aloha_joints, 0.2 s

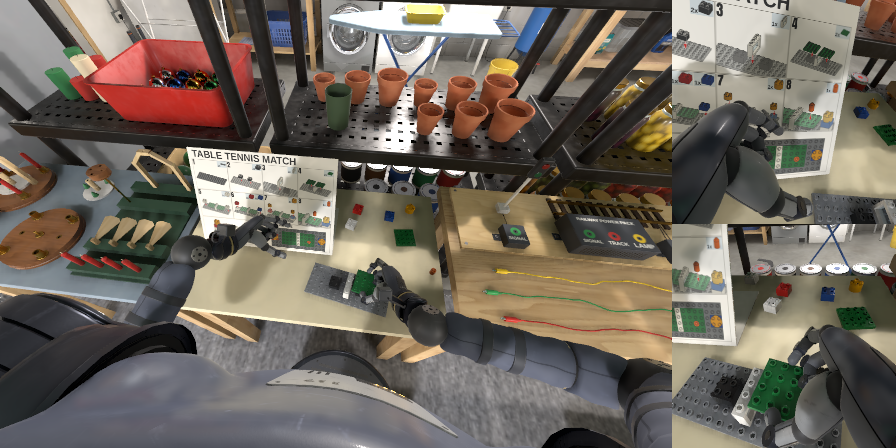R joints 33 42 -90 120 -15 -51 124, 371 -8 823, 5 62 -78, 100 -8 0, 36, tips 17 12 112, 15 81 111, 6 44 66, -10 41 59, -22 41 54. L joints -23 27 10 122 59 -48 27, 416 226 893, 16 -73 -67, -98 -22 0, 55, tips 15 1 124, 15 -94 126, 6 -44 74, -10 -40 66, -21 -39 60. Torso joints 756. Camera 119 16 1456, 55 12 -83, 22 -98 0
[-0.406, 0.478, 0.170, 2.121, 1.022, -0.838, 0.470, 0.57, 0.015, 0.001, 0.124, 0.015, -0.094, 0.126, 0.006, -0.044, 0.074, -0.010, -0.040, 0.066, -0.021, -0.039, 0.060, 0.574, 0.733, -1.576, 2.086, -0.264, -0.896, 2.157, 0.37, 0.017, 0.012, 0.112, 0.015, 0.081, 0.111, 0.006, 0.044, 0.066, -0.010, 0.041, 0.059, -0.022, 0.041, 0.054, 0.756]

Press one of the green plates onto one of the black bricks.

[-0.406, 0.477, 0.170, 2.123, 1.020, -0.840, 0.472, 0.57, 0.015, 0.001, 0.124, 0.016, -0.095, 0.126, 0.006, -0.044, 0.074, -0.010, -0.041, 0.065, -0.021, -0.039, 0.060, 0.538, 0.720, -1.576, 2.045, -0.310, -0.871, 2.175, 0.21, 0.018, 0.026, 0.110, 0.017, 0.068, 0.108, 0.006, 0.045, 0.065, -0.010, 0.042, 0.058, -0.022, 0.041, 0.053, 0.756]
